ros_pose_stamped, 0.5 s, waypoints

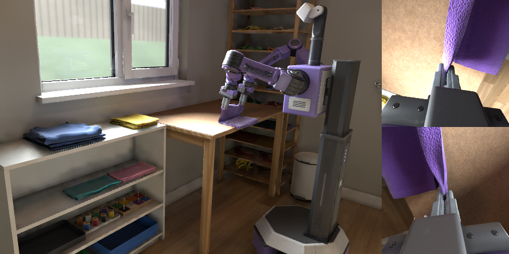R 518 -112 884, 24 0 -97, 97 0 24, 6. L 518 105 884, 24 0 -97, -97 0 -24, 6. Base. Camera -462 1709 1243, 59 -77 -25, -79 -62 3
right_pose: {position: {x: 0.5175, y: -0.1124, z: 0.8839}, orientation: {x: 0.701, y: 0.703, z: 0.084, w: 0.084}}
right_gripper: {position: 0.0057}
left_pose: {position: {x: 0.5178, y: 0.1055, z: 0.8844}, orientation: {x: -0.700, y: 0.703, z: -0.086, w: 0.087}}
left_gripper: {position: 0.0062}
base: {forward: 0.0000, left: 0.0000, turn_left: 0.000}

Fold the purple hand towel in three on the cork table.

right_pose: {position: {x: 0.4911, y: -0.1113, z: 0.8754}, orientation: {x: 0.698, y: 0.699, z: 0.109, w: 0.112}}
right_gripper: {position: 0.0042}
left_pose: {position: {x: 0.4939, y: 0.1063, z: 0.8737}, orientation: {x: -0.696, y: 0.699, z: -0.113, w: 0.115}}
left_gripper: {position: 0.0058}
